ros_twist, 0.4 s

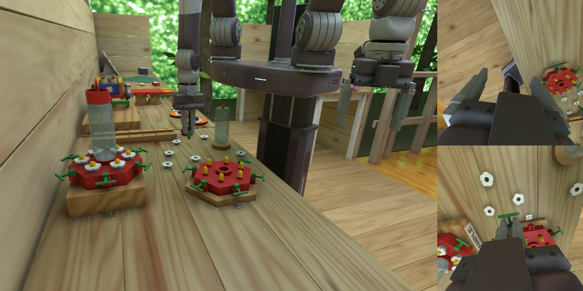R 315 -87 131, 0 0 -100, -92 38 0, 13. L 236 424 266, 1 1 -100, 57 -82 0, 94. Base. Camera 819 589 405, -64 -67 -37, -73 68 4

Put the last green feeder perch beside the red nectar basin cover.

right_twist: {linear: {x: -0.054, y: 0.188, z: -0.057}, angular: {x: -0.02, y: -0.01, z: 0.00}}
right_gripper: {position: 0.000}
left_twist: {linear: {x: -0.001, y: 0.001, z: 0.000}, angular: {x: 0.00, y: 0.00, z: 0.00}}
left_gripper: {position: 0.094}
cmd_vel: {linear: {x: 0.000, y: 0.000}, angular: {z: 0.000}}
